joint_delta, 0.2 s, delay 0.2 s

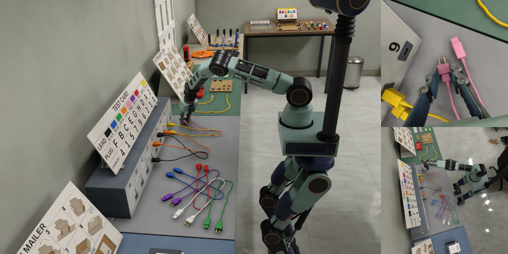R joints 6 67 -37 79 51 25 -9, 620 -371 26, 27 -33 -91, -78 -63 0, 26. Torso joints 388. Base. Camera 260 1380 968, 16 -86 -48, -99 -15 -7

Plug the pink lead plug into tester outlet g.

R494395500555475532408474 B500500500
